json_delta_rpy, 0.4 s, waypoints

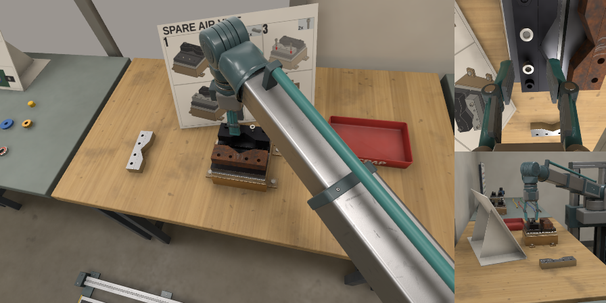R 614 -562 130, 0 0 -100, -1 100 0, 37. Base. Camera 480 -184 638, 23 -48 -84, -96 -24 -12

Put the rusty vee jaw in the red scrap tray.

{"arm": {"position": {"x": -17.5, "y": 68.6, "z": 6.4}, "grip": 0.50}, "base": {"forward": -0.2, "left": 0.0, "turn_left": 0.0}}
